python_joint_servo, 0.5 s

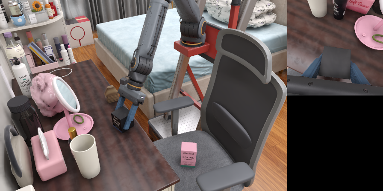R joints -31 36 107 -56 10 69, 693 336 800, 52 15 -84, 27 -96 -1, 70. Torso joints 541. Camera 922 1119 1502, -33 -75 -57, -89 44 -6
arm.servo_j([-0.547, 0.622, 1.868, -0.977, 0.169, 1.203])
arm.gripper.move(0.070)
torso.move(0.541)

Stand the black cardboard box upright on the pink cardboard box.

arm.servo_j([-0.547, 0.600, 1.867, -0.878, 0.184, 1.102])
arm.gripper.move(0.063)
